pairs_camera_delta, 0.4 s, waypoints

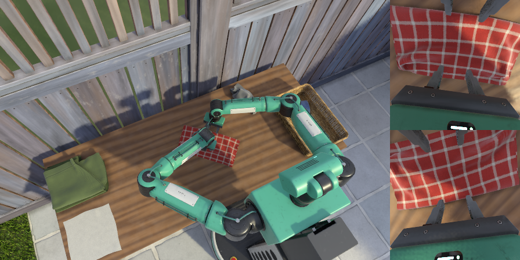R 102 -2 1623, -6 55 83, -94 -32 14, 51. L 62 99 1573, 3 32 95, 94 32 -14, 51. Base. Camera 2326, 1 -43 -90

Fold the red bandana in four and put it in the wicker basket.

R: position x=+1 y=+20 z=+36 | L: position x=+1 y=+19 z=+37 rotation rx=+0.3 ry=+0.2 rz=-0.5 | base forward=+0 left=+0 turn_left=+0.0
